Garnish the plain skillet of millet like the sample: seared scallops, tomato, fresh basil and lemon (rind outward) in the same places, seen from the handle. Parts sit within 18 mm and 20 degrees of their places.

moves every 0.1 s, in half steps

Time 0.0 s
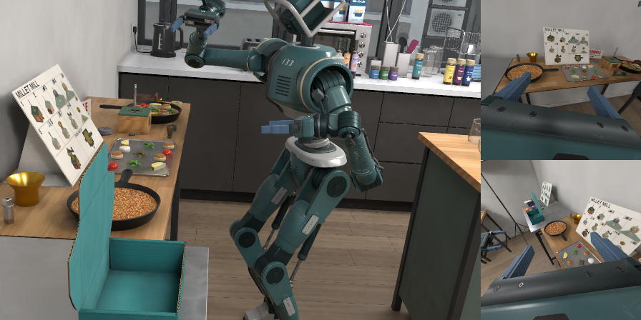C520 R459552694466535413406496535110e459585792 L523598595404517522524514596110e606640628

hold
hold
B501502500
B501505500
B502508500
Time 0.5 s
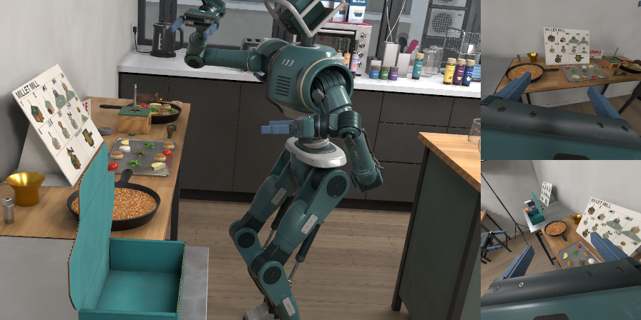C520 R459552692466535413406496535110e459585791 L523598594404517522524514596110e606640627

B503510500
B503512500
B503514500
B504516500
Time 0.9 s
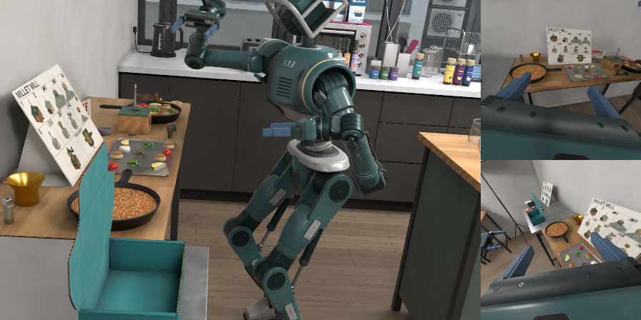C520 R460552687466535413406496535110e460585786 L523598589404517522524514596110e607640622

B505518500
B506521500
B506523500
B506524500
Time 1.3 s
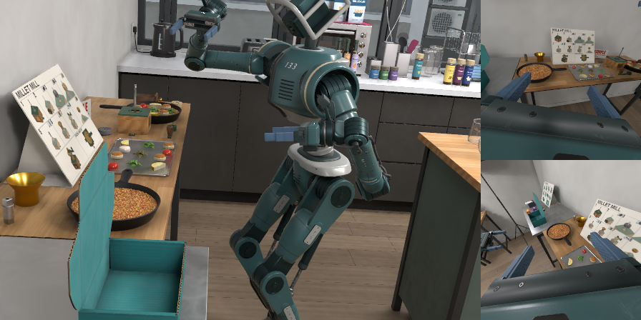C520 R461552677466535413406496535110e461585777 L524598578404517522524514596110e608640613

B507526500
B508528500
B508530500
B508531500
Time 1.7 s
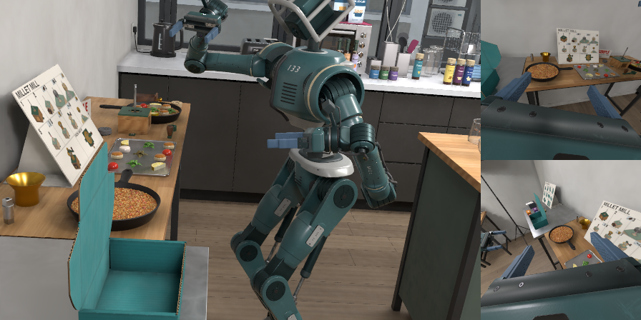C520 R462552664466535413406496535110e462585764 L526598565404517522524514596110e609640600

B508532500
B509534500
B509535500
B510536500
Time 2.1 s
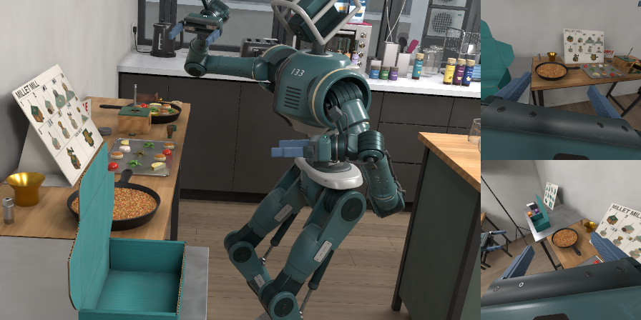C520 R463552650466535413406496535110e464585749 L527598552404517522524514596110e611640585

B510537500
B510538500
B510539500
B510539500
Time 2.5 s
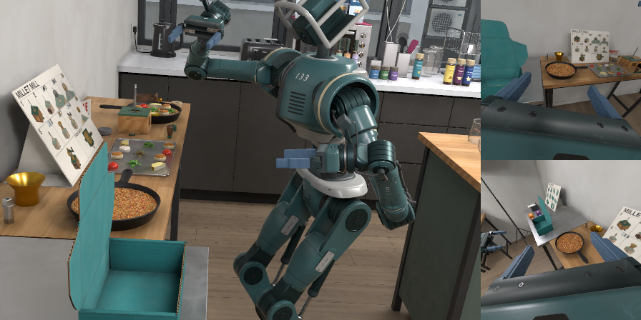C520 R465552631466535413406496535110e465585732 L529598532404517522524514596110e612640568

B511540500
B511539500
B510539500
B510539500
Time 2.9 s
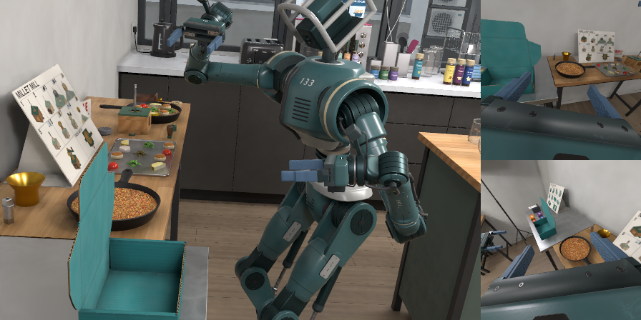C520 R467552613466535413406496535110e467585714 L531598514404517522524514596110e614640550

B510540500
B511539500
B511539499
B510538499
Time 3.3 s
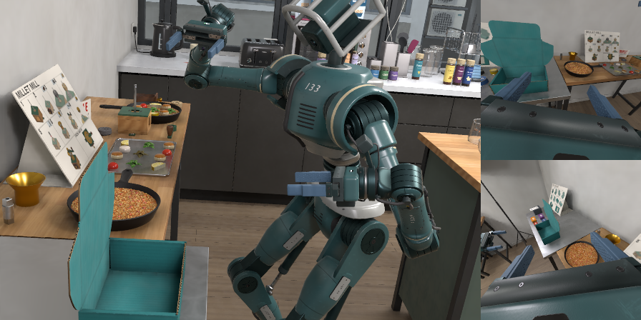C520 R468552597466535413406496535110e469585696 L532598498404517522524514596110e616640531

B509537500
B509537501
B510536500
B509534500
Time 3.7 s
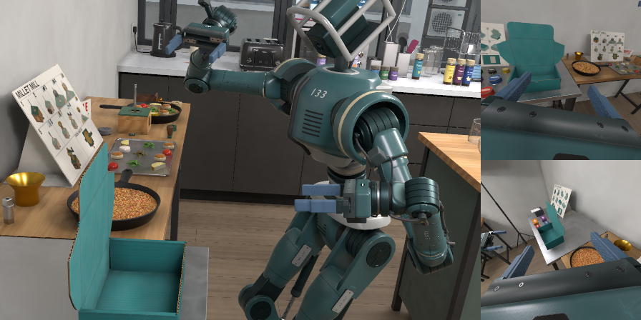C520 R470552578466535413406496535110e471585679 L534598479404517522524514596110e618640515

B509532500
B508531500
B508530500
B508529500
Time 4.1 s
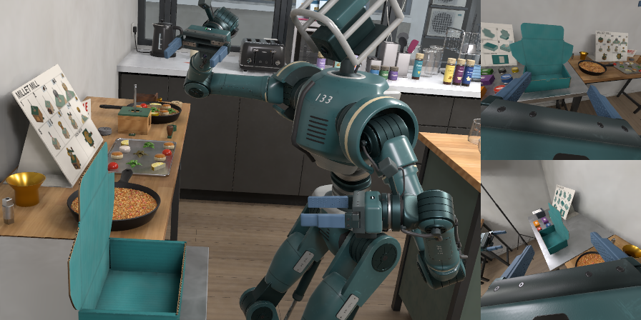C520 R472552564466535413406496535110e472585665 L535598466404517522524514596110e619640500

B507527500
B506525500
B506523500
B506521500
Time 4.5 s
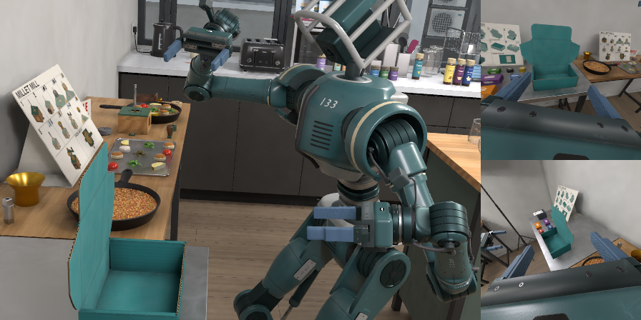C520 R473552553466535413406496535110e473585653 L536598455404517522524514596110e620640489

B505519500
B504517500
B504514500
B503512500
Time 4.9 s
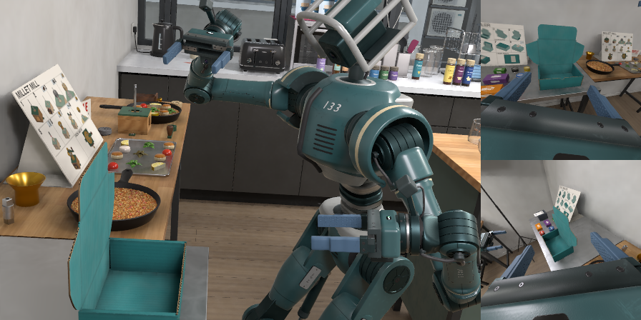C520 R474552546466535413406496535110e474585645 L537598447404517522524514596110e621640481

B503510500
B502508500
B502506500
hold
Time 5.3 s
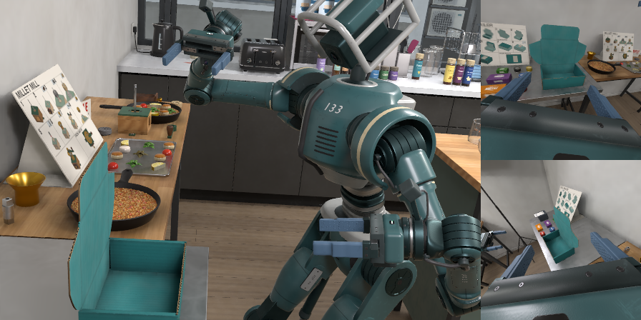C520 R474552542466535413406496535110e474585641 L537598444404517522524514596110e621640477

hold
hold
hold
hold
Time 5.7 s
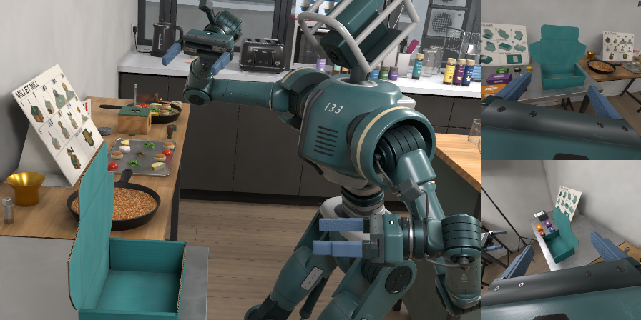C520 R474552543466535413406496535110e474585641 L537598444404517522524514596110e621640477

R491512515502504498460
R481526533504510499460
R471542555507516497460
R463556574509522494460
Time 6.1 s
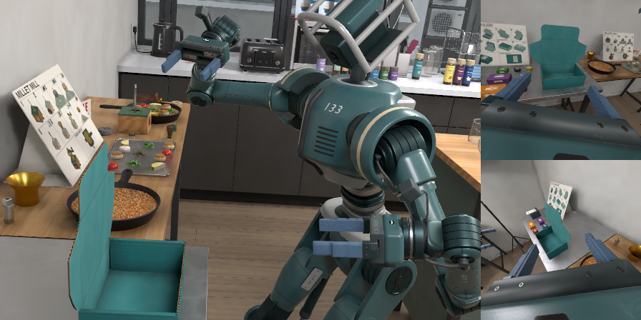C520 R469559552459539418410496543086e476588648 L537598444404517522524514596110e621640477

R461562582512528492460
R463562584512530492468
R465562585512532490500
R469562584512532490500
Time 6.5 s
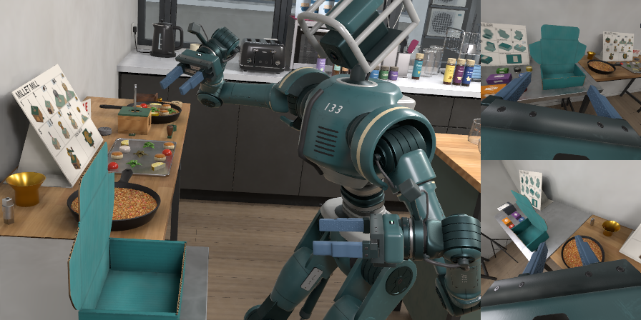C520 R461573571444549433422497563050e483592665 L537598444404517522524514596110e621640477

R472560580512534490500
R474558580511534488500
R477554577511532488500
R479554577509534487500
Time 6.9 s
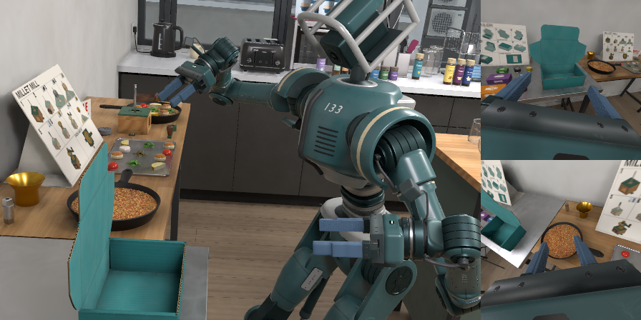C520 R456584586435557450437498578049e492593677 L537598444404517522524514596110e621640477

R481556578509534485500
R481554576507532485500
R481552576507532485500
R483552576507534485500
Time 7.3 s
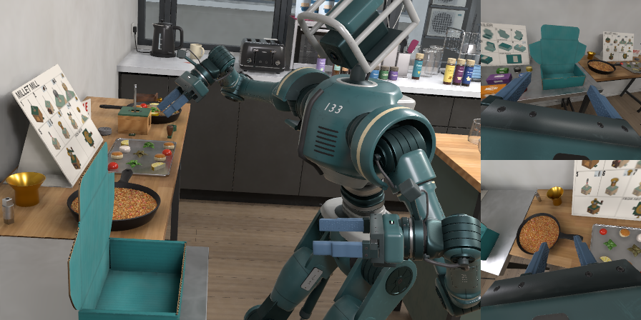C520 R452596603432567470459499591049e502592686 L537598444404517522524514596110e621640477

R485554577505534485500
R485554577503534486500
R486554579503534486500
R486556581503532484500
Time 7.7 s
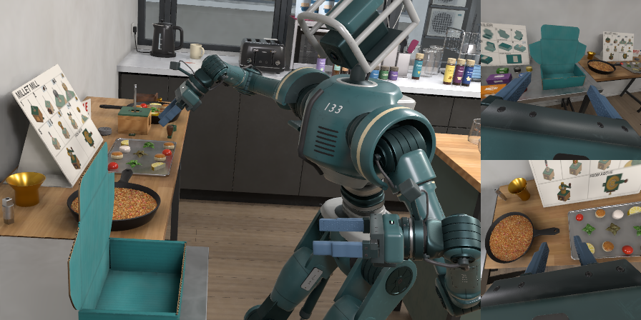C520 R449609623435575492487500599049e511588694 L537598444404517522524514596110e621640477

R486560581501532484500
R486564583499534484500
R485564585499532485500
R485568585498532487500
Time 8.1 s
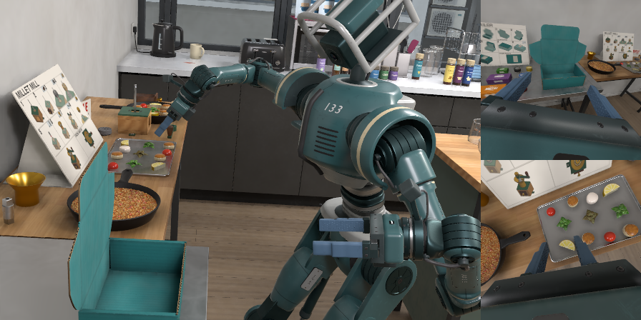C520 R445623641444583506512500599049e520581698 L537598444404517522524514596110e621640477

R486570581498530487500
R488570573498526489500
R490566559498520491500
R493556544499516494500
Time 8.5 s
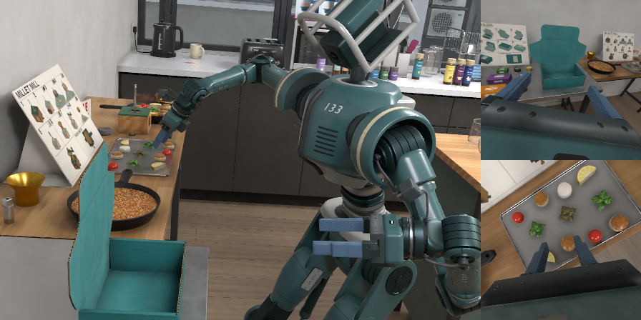C520 R443638656453587514530500596049e523578699 L537598444404517522524514596110e621640477

R495540524501510496500
R498530510500506498500
R500514502
hold
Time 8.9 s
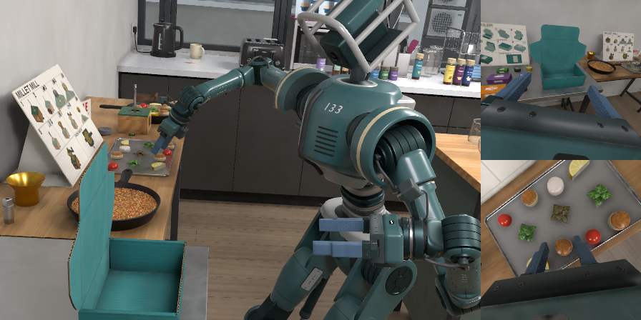C520 R443644658454587516533500594049e522579699 L537598444404517522524514596110e621640477

R500500500
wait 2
R502504500
R504508501
R504510499
R504510499
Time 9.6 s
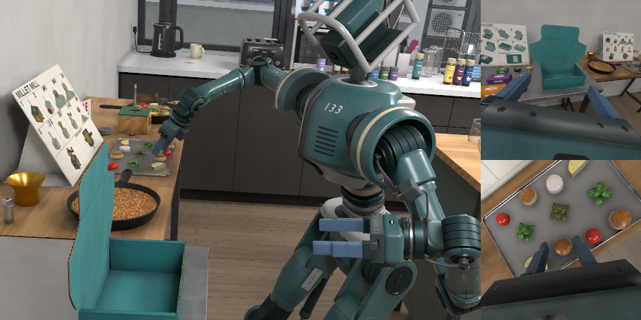C520 R443645658454587516533500594049e522579699 L537598444404517522524514596110e621640477

R502510498
R500510500
R500510500
R500510500
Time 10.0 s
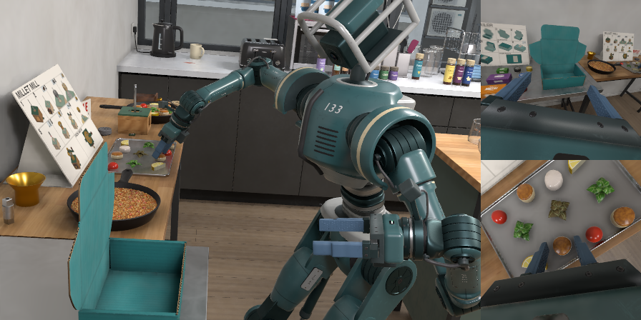C520 R443647658454587516533500594049e522580699 L537598444404517522524514596110e621640477

R500510500
R500510500
R500512500
R500512500
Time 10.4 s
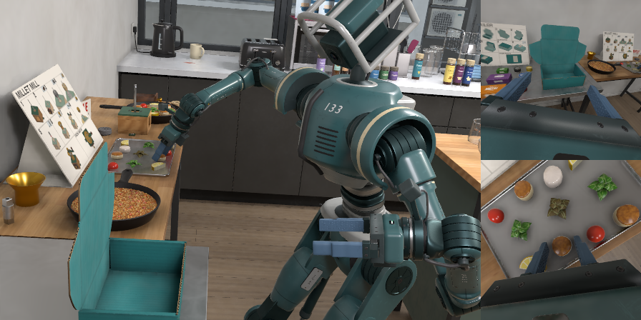C520 R443649658454587516533500594049e521580699 L537598444404517522524514596110e621640477

R500510500
R500510500
R500512500
R500500500
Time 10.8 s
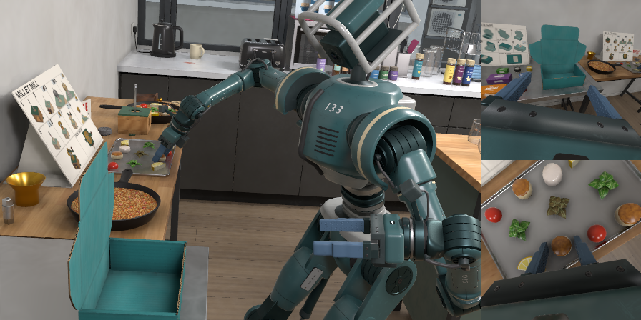C520 R443651658454587517533500594049e521581698 L538598444404517522524514596110e621640477

hold
hold
hold
hold
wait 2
